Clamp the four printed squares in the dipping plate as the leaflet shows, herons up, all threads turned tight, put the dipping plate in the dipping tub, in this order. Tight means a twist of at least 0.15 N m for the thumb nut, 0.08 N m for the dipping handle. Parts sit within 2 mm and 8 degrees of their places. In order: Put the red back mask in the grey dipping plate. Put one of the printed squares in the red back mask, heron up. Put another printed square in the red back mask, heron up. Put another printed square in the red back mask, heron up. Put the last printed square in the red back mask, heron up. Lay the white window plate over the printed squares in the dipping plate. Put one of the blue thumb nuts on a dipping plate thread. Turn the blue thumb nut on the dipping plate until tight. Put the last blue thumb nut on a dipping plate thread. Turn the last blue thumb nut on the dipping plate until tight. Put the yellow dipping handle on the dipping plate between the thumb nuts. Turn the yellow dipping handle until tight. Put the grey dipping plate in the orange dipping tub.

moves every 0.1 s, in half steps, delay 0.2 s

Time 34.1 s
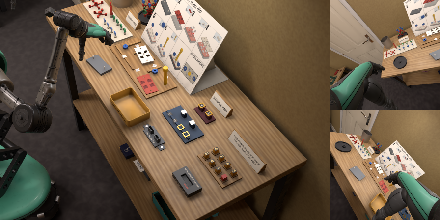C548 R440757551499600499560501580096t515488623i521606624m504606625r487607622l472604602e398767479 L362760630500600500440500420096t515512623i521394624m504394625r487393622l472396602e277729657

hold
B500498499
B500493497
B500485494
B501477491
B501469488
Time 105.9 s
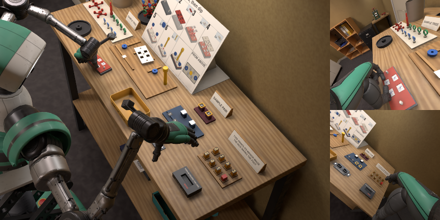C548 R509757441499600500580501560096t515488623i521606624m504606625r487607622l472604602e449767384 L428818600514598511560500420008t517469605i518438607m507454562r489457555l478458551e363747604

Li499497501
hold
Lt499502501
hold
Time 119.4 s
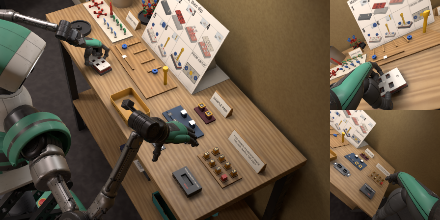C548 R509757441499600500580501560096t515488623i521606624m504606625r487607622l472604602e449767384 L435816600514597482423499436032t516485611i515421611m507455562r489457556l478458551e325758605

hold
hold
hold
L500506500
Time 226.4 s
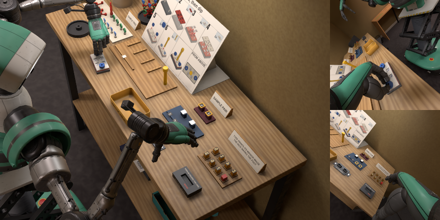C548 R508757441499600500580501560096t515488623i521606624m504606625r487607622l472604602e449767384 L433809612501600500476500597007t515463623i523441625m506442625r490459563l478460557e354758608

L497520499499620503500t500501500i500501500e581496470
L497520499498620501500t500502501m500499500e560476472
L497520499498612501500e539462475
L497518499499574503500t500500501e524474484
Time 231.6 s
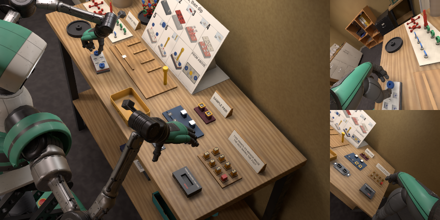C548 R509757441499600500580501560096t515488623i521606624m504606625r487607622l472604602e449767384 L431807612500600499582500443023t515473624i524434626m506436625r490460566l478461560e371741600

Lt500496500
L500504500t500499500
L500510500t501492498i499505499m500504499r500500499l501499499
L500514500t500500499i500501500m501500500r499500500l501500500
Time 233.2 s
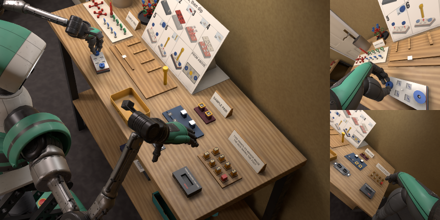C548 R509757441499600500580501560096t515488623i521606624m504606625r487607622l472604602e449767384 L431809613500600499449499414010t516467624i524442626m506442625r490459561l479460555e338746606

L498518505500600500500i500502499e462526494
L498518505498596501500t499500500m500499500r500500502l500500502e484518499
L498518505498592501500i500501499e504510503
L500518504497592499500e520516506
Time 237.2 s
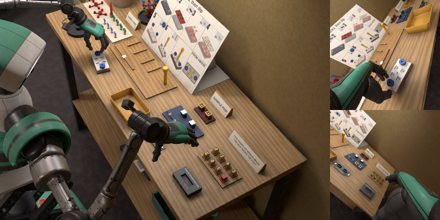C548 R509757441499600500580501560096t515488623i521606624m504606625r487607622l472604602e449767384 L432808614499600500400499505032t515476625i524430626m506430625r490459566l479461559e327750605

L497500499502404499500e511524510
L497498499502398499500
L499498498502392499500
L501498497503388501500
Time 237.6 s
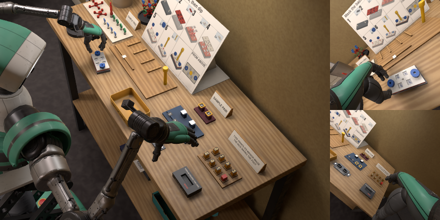C548 R509757441499600500580501560096t515488623i521606624m504606625r487607622l472604602e449767384 L431808613500600499418499443032t515476625i524430626m506430625r490459566l479461559e325753605

L501498497503386501500
L500500496501386502500e611464496
L500500496501386502500e617464486
L502500495502384504500
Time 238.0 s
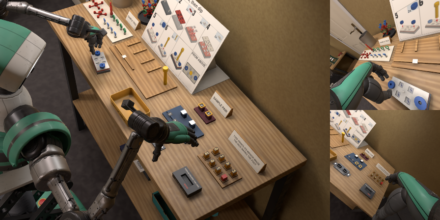C548 R509757441499600500580501560096t515488623i521606624m504606625r487607622l472604602e449767384 L431807613501600499482499402032t515476625i524430626m506430625r490459566l479461559e340749607

L501502493500384504500e604486477
Re500500500 L502502495500386504500e593476467
L503498496501388502500e585476464
L501500497501408502500e563484470
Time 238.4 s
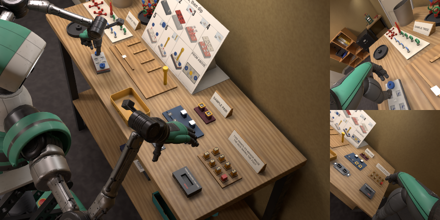C548 R509757441499600500580501560096t515488623i521606624m504606625r487607622l472604602e449767384 L431807612500600499559499419032t515476625i524430626m506430625r490459566l479461559e362745604

L504494498501448502500
hold
hold
hold
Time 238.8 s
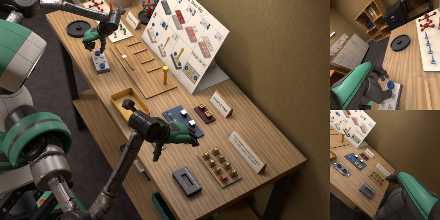C548 R509757441499600500580501560096t515488623i521606624m504606625r487607622l472604602e449767384 L432807612499600500592500460032t515476625i524430626m506430625r490459566l479461559e374740598

hold
L500504500t500497500i500504500m500502500
L500506500501500497500t500494500i500506500m500508500
Lt500494500i500507500m500507500
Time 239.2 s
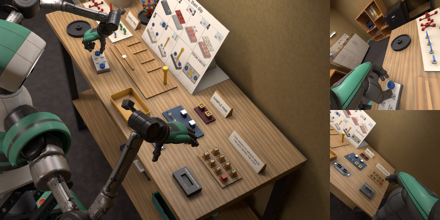C548 R509757441499600500580501560096t515488623i521606624m504606625r487607622l472604602e449767384 L432807612499600500591500460031t515476625i524430626m506430625r490459566l479461559e375741598

L500504500t500494500i500507500m500505500
Lt500495500m500504500
L500504500t501493498i499505499m500504499r500500499
L500508500t500498500i500500499m500502500r500501500
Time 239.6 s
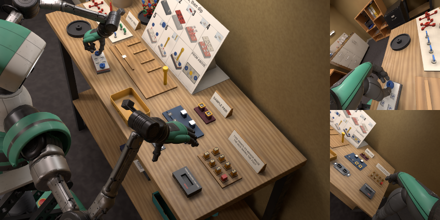C548 R509757441499600500580501560096t515488623i521606624m504606625r487607622l472604602e449767384 L432808612500600500592500460016t515469625i524439626m506437625r490459566l479461559e374741598

L498514501i500499500
L498522501
L498530501498508501500t499503501
L496532502499546503500
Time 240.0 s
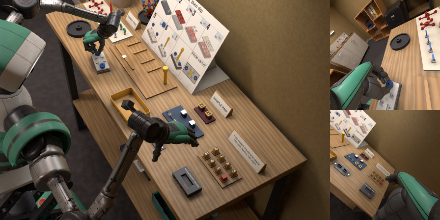C548 R509757441499600500580501560096t515488623i521606624m504606625r487607622l472604602e449767384 L432809612501600500591499460009t515464624i524441625m506440625r490460566l479461560e375742598

L495532504499586503500t499505501e459488513
L494530505497608504500t499506502e437482517
L494530505497614504500t500507502e424492521
L494530505497616504500t500507502e407518528
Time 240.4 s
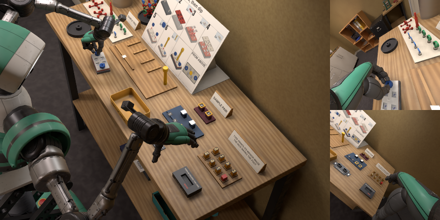C548 R508757441499600500580501560096t515488623i521606624m504606625r487607622l472604602e449767384 L432810612502600501569500428008t515463623i524440625m506440625r490460566l479461560e370740600

L494530507497616504500t500508502e394546533
L494530507500616504500e389556526
L494530507500616504500t501509503e391552514
L496530506499614503500t500507502e390560506
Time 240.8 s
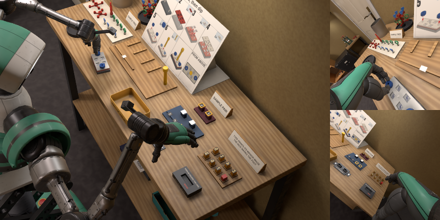C548 R508757441499600500580501560096t515488623i521606624m504606625r487607622l472604602e449767384 L432810612502600500495500400009t515464623i524440625m506440625r490460566l479461560e352741605

L496530506499614503500t500499500i500502499m500503499r500499499l500500499
L496532506499608503500t500494498i499504498m500505498r500500497l500500497
L496532506499600503500t500493498i499505498
L498532505499594503500t500492498i499506499m500504498r500500497l501500497
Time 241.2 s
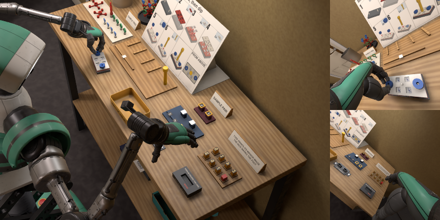C548 R508757441499600500580501560096t515488623i521606624m504606625r487607622l472604602e449767384 L432810613501600500425501434008t516464623i524440625m506442625r490460566l479461559e330751606

L498532505499592503500t500489497i499508498m499506498r500500497
L497532504499592503500i499509498r500500497l501499498
L499532503499594503500t498489497i499508498m500504498r500500497l500500498
L498534501497598504500t496493498i500505499m500501499r500500497l500500498e548524513
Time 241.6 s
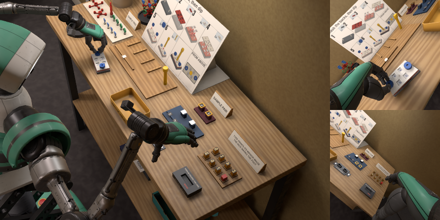C548 R508757441499600500580501560096t515488623i521606624m504606625r487607622l472604602e449767384 L433809614501600500400501493005t519463623i523441625m506445624r490460562l479461555e325756605

L497534499497606504500t495496499i500504499m500498500l500500498e567526515
L496536497497612504500t494499500i501502500r500499498l500499498e586518513
L496534497499584503500t495501500m500497501l500499499
L495534498500542504500t495501500i501500500m500498501r499498500l500499500
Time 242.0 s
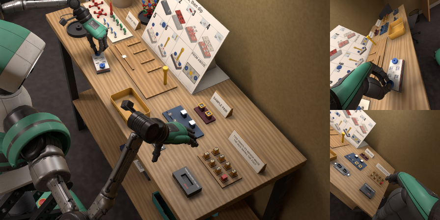C548 R508757441499600500580501560096t515488623i521606624m504606625r487607622l472604602e449767384 L434809614502600500419502559004t521462623i522442624m506445623r491460558l479460553e334758607

Lr499499501l500500502
Lt494498499i501500500
L493534503t495494498i500503500m500502499r500499500l500500501
Lt496490497i500505499m500504498r500499499l500499499
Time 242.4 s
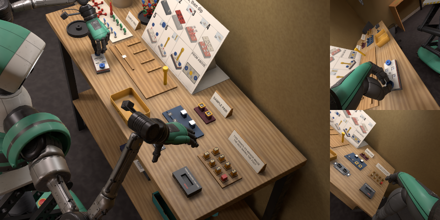C548 R508757441499600500580501560096t515488623i521606624m504606625r487607622l472604602e449767384 L434809613502600500437501578006t521464623i522443624m506443624r490459558l478459553e343759608

Lt496488496i500505499m500505498
L493522503t496491498i500502500m500500499l500500499
L493508503t495501500i501495501m500492501r500500502l500500502
L494502505t495511501i501488501m500485502r500502507l500501503
L497500504t496515501i501486501m501485502l501502506
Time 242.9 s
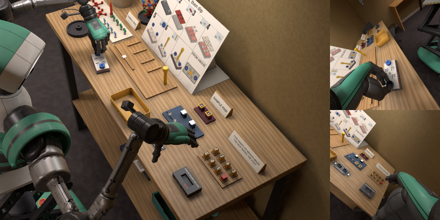C548 R508757441499600500580501560096t515488623i521606624m504606625r487607622l472604602e449767384 L434809613501600500438501578005t520464623i522443624m506445623r490458558l478458553e343759608

L497496499i501486501l501502504
L499492498i501494501r500500502l501501503
L508480494500498500500i500499500
L521468488500492500500i500502500r500500501
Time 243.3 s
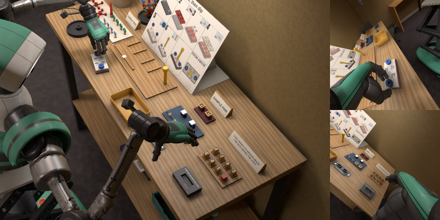C548 R509757442499600500580501560096t515488623i521606624m504606625r487607622l472604602e449767384 L433809614500600500438500579032t515476624i523429625m507429625r490460565l479461558e343759608

L545464474500482500500
L572470459500470500500e534476497
L589474449502462499500
L596474446502460499500
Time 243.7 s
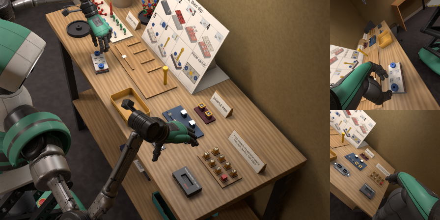C548 R509757441499600500580501560096t515488623i521606624m504606625r487607622l472604602e449767384 L437803611500600500433500575035t515478624i524429625m507428625r490460566l479461559e345757608

L598474445501460497500
L598474445501458497500e561464484
L595474444499458498500e565458478
L595474444500458500500
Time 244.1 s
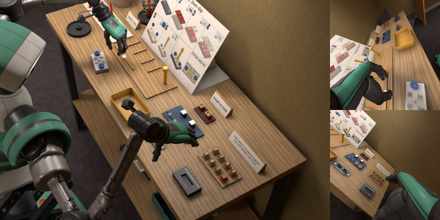C548 R509757441499600500580501560096t515488623i521606624m504606625r487607622l472604602e449767384 L456798600500600500416500554035t515478624i524429625m507428625r490460566l479461559e355752607

L598472445502460499500
L598474445502460499500
L598474445501458497500e582458444
L596474446501458497500e587458432
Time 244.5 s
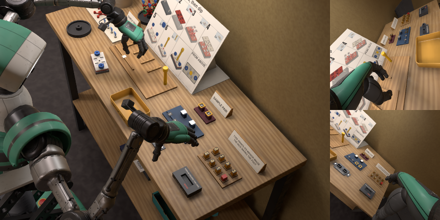C548 R509757441499600500580501560096t515488623i521606624m504606625r487607622l472604602e449767384 L476792589499600500404500528035t515478624i524429625m507428625r490460566l479461559e370743601

L592476447502458499500e584468425
L587478450502458499500e581478419
L566492462502468499500
L542506476501484497500
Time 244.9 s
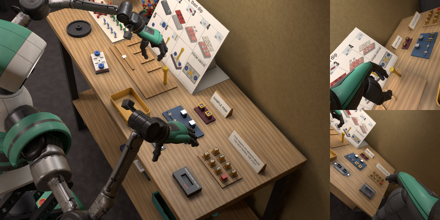C548 R509757441499600500580501560096t515488623i521606624m504606625r487607622l472604602e449767384 L495787578500600499400500499035t515478624i524429625m507428625r490460566l479461559e388736588

L520514491
hold
L501502502500498500500
hold
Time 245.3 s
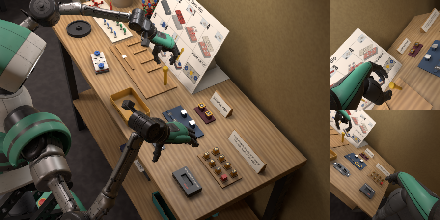C548 R509757441499600500580501560096t515488623i521606624m504606625r487607622l472604602e449767384 L505787572500600500401500485035t515478624i524429625m507428625r490460566l479461559e397736579

hold
hold
hold
L500514500
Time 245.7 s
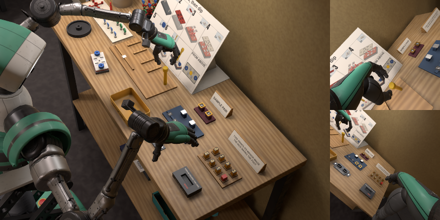C548 R509757441499600500580501560096t515488623i521606624m504606625r487607622l472604602e449767384 L505787572500600500401500484035t515478624i524429625m507428625r490460566l479461559e397736578

L499530498
L499536498
L499530498
L500516500
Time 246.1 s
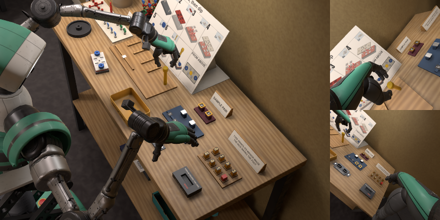C548 R509757441499600500580501560096t515488623i521606624m504606625r487607622l472604602e449767384 L505791572500600500401500484035t515478624i524429625m507428625r490460566l479461559e398737579

hold
L500500500
hold
Lt500498500i500502500m500502500
L497500499t500496500i500504500m500504500
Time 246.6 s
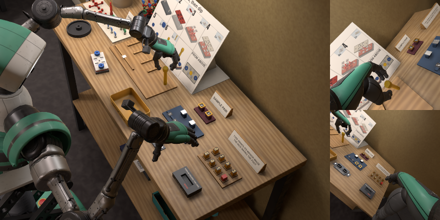C548 R509757441499600500580501560096t515488623i521606624m504606625r487607622l472604602e449767384 L506794572500600500401500484035t515478624i524429625m507428625r490460566l479461559e398739579

Li500504500
Lt500497500i500504500m500504500
Lt500497500i500504500m500504500
Li500504500m500504500
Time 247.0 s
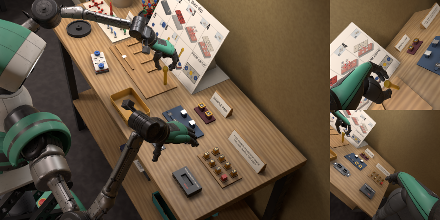C548 R509757441499600500580501560096t515488623i521606624m504606625r487607622l472604602e449767384 L505794572500600500401500484027t515475624i524433625m507432625r490460566l479461559e398739579

Lt500497500i500504500m500504500
Lt500497500i500504500m500504500
Lt500497500i500504500m500504500
Lt500496500m500504500
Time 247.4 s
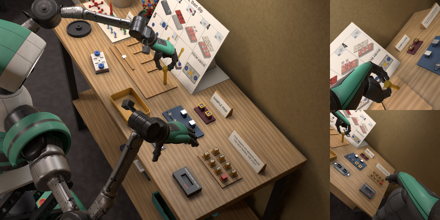C548 R509757441499600500580501560096t515488623i521606624m504606625r487607622l472604602e449767384 L505794572500600500401500484019t515472624i524438625m507437625r490460566l479461559e398739579

Lt500501500i500499500m500505500
L498496501t500495499i499503499m499502499
L498476501t501485496i499507498m499505497r500500497l500500498
L495456503t502482495i499508498e494480496
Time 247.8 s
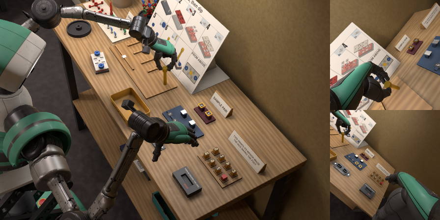C548 R509757441499600500580501560096t515488623i521606624m504606625r487607622l472604602e449767384 L505794572500600500401500484017t515472625i524439625m507441626r490460566l479461559e398739579

L473454513500490500500t501484495m500506497r500500497l501500497e471460505
L444466527500480500500i498509497m500507497r500500497
L420480538500472500500i498510497m500508497r500500497l501499498
L408488544500466500500t502483494i498511496m499509496r500500497l500500498
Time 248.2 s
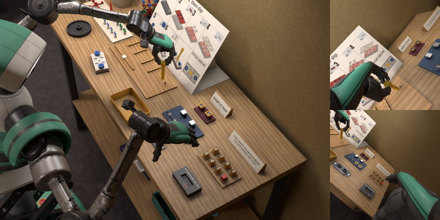C548 R509757441499600500580501560096t515488623i521606624m504606625r487607622l472604602e449767384 L502787574500600500402500480014t515469624i524440626m506440625r490460563l479461556e395734580

L402496544501464502500t502480494i498512496m499510496r500500497l500500498
L400498545501464502500t502478492i498512495l500500498e419474534
L402496544501464502500r500499498l500499498e420494540
L402496546501464502500r500499498e419502539
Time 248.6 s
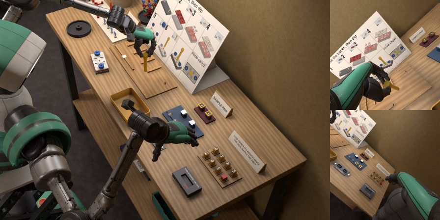C548 R509757441499600500580501560096t515488623i521606624m504606625r487607622l472604602e449767384 L483785582501600500409501458013t515469624i524440626m506441625r490460559l479461554e380724586

L401498547501464502500l500499499e420512538
L401498547501464502500e421524539
L401496547501462502500m500510495r500499499l500499499e421528535
L402496546501462502500e426534531
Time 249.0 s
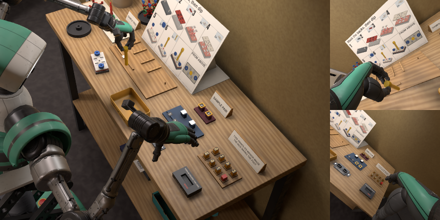C548 R509757441499600500580501560096t515488623i521606624m504606625r487607622l472604602e449767384 L463785591501600500423501436013t515468624i524440625m506441625r490459557l478459552e363724594

L408498544501462502500e431532524
L417502539501466502500i497513496r499499499
L440508528501476502500
L464514517
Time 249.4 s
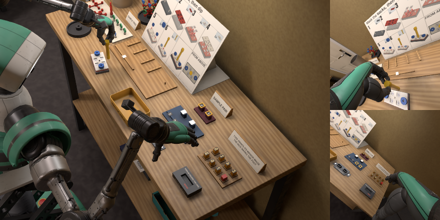C548 R509757441499600500580501560096t515488623i521606624m504606625r487607622l472604602e449767384 L443785600501600500442501418013t515468624i525440625m506441625r490458556l478458551e347731600

L484512508
hold
hold
hold
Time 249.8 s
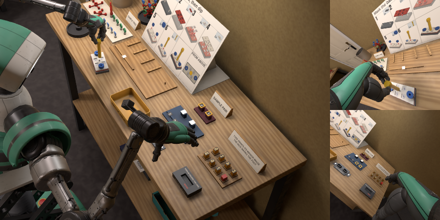C548 R509757441499600500580501560096t515488623i521606624m504606625r487607622l472604602e449767384 L437787603501600500448500414013t515468624i524440626m506441625r490458556l478458551e340734602

hold
L496508497
L495516494
L495518494e497518508
L496514497e500522509
L498510501t503479493i497513495r500499500
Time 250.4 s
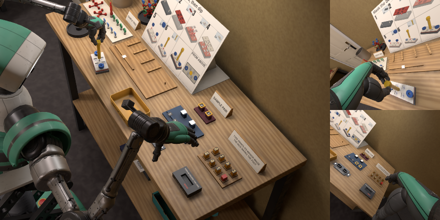C548 R509757441499600500580501560096t515488623i521606624m504606625r487607622l472604602e449767384 L436789603500600500448500414013t515468624i524440626m506441625r490458556l478458551e340735602

L500510500
hold
hold
hold
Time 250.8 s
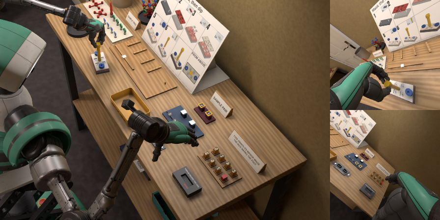C548 R509757441499600500580501560096t515488623i521606624m504606625r487607622l472604602e449767384 L436791602500600500448500414013t515469624i524441626m506441625r490457556l478458551e340738603

L500498500
L500492500
L500488500
L500488500
hold
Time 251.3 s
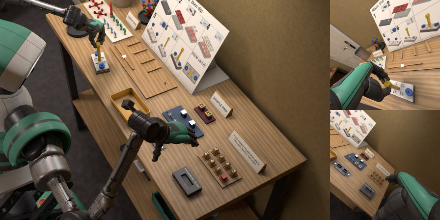C548 R509757441499600500580501560096t515488623i521606624m504606625r487607622l472604602e449767384 L436791602500600500448500414013t515469624i524441626m506441625r490457556l478458551e340738603

hold
hold
L500508500
L499518498500508500500t502481494i498512496m499508497
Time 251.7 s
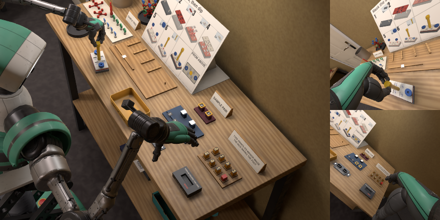C548 R509757441499600500580501560096t515488623i521606624m504606625r487607622l472604602e449767384 L436790602500600500448500414013t515469624i524441626m506441625r490457556l478458551e340737603

L500516500498542501500t502483495i498511496m499507497
L499510503498582501500t502485495i498510496m500506497
L500510504498604501500t502486496e436546504
L500510504498606501500t502485496i498509497e456536501
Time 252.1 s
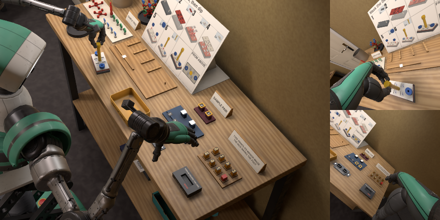C548 R509757441499600500580501560096t515488623i521606624m504606625r487607622l472604602e449767384 L436791602500600500439500421013t515469624i524441626m506441625r490457556l478458551e338739604

L502510504498604501500t502481494i498511496m500507497e477528502
L504512503498602501500t501478493i498512496m499508497e499528507
L504512503498604501500e519528511
L504512503498608501500
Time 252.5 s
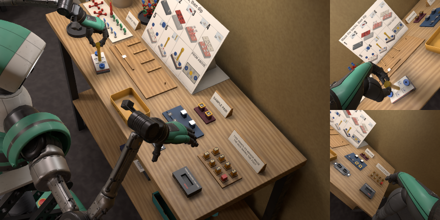C548 R508757441499600500580501560096t515488623i521606624m504606625r487607622l472604602e449767384 L436791602500600500402500481014t516470624i523441625m506442624r490457556l478458551e329747604

L505512502498610501500t501479493m500507497
L505512502497612499500t500480493m500506497
L504512500496612500500t500481494e590504504
L505514497496612502500i498511496m500506498e602500496
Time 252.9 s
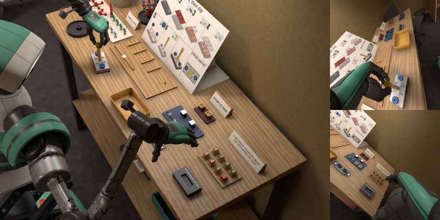C548 R508757441499600500580501560096t515488623i521606624m504606625r487607622l472604602e449767384 L437791603500600501415499552013t516469624i523441625m506442624r490457556l478458551e336751607

L505514496498612501500t499481494e610502490
L505512496498612501500e609504482
L502512495498612501500t499482494m500505498e605496475
L502514495499610503500e594498469
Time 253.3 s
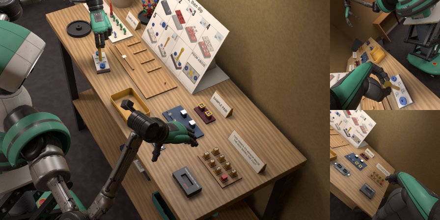C548 R508757441499600500580501560096t515488623i521606624m504606625r487607622l472604602e449767384 L437791602501600501476500597013t516470624i523441625m506442625r490457556l478458551e356751606

L503512492499604503500t501481494i499509497m500506497e580476462
L503512492499594503500e567444455
Re502502499 L500512496499580503500t502479493i498510496m500508496e552430451
L498510501499550503500e531458468
